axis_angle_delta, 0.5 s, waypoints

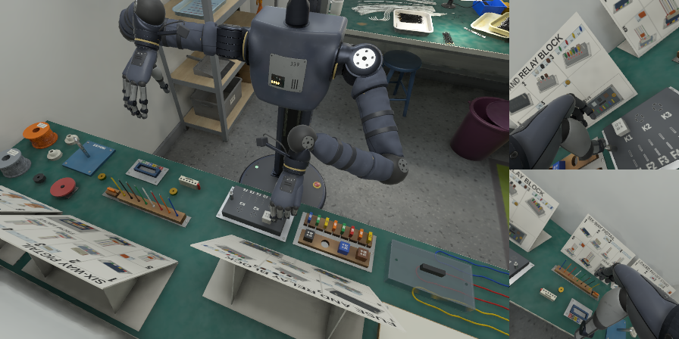R 440 -290 325, 0 0 -100, 100 0 0, 96, tips 15 -12 123, 21 106 124, 4 106 125, -13 107 122, -28 104 102. L 532 119 118, 2 0 -100, -100 1 -2, 25, tips 15 -20 125, 15 -75 125, 7 -44 74, -10 -40 66, -21 -39 59. Base. Camera 905 204 796, -57 -24 -79, -37 93 -2

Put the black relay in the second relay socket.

right position: 0.0 0.1 0.1; rotation: -0.65 0.76 0.03 0.2
left position: 0.3 9.2 -1.2; rotation: -0.24 0.97 -0.03 1.0; gripper: 2.5; thumb: 0.0 0.1 0.0; index: 0.0 0.0 0.0; middle: 0.0 0.0 0.0; ring: 0.0 0.0 -0.1; little: 0.0 0.0 0.0
base: 0.0 0.0 0.0
